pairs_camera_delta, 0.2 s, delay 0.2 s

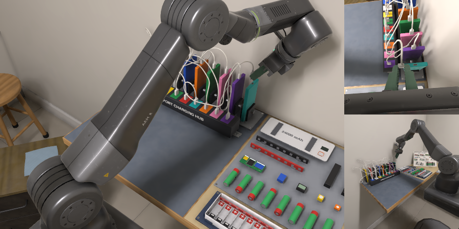R 257 -123 1040, -43 39 81, 62 -53 58, 11. Base. Camera 836, -2 -74 -67

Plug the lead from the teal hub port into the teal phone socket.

position x=+17 y=+1 z=+45 rotation rx=+0.9 ry=-0.5 rz=-0.1 grip=-5 | base forward=+0 left=+0 turn_left=+0.0
